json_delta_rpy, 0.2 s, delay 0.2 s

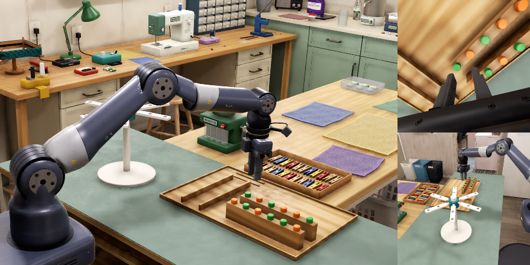R 654 -226 142, 0 1 -100, -49 -87 -1, 30. Base. Camera -689 -1161 869, 71 61 -35, 66 -75 4

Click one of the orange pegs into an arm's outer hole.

{"arm": {"position": {"x": 0.3, "y": -5.1, "z": -11.9}, "rotation": {"roll": 0.0, "pitch": -0.1, "yaw": 0.5}}}
